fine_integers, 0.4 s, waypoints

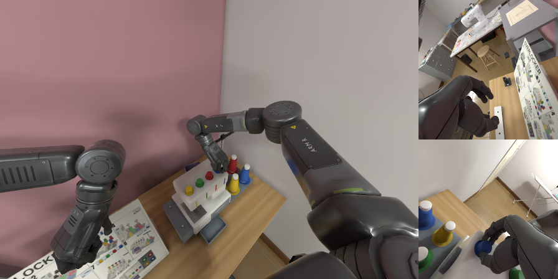R 448 -205 269, 0 0 -100, -87 -49 0, 19, tips 14 30 123, 24 64 125, 6 64 124, -10 41 63, -21 39 57. L 254 191 382, 0 0 -100, 66 -75 0, 35, tips 16 -22 124, 24 -71 126, 6 -72 125, -10 -40 66, -22 -40 59. Base. Camera 74 -28 781, 72 -26 -64, -33 -94 0
44847,-20528,26894,27072,-15930,-30,1901,1390,2986,12343,2417,6372,12500,584,6402,12428,-956,4056,6336,-2118,3933,5701,25400,19081,38241,-29375,-11115,-2,3461,1563,-2203,12403,2394,-7149,12553,596,-7180,12486,-1018,-4003,6595,-2173,-3953,5933,0,0,0

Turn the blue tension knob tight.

44707,-20624,26859,18396,-25435,21,400,1880,6211,10968,2149,4766,11883,568,5052,11780,-955,4057,5992,-2038,4032,5392,25355,19027,38263,-29363,-11143,-20,3440,1571,-2216,12403,2400,-7070,12550,578,-7163,12484,-1024,-3996,6561,-2109,-3960,5869,0,-2,2
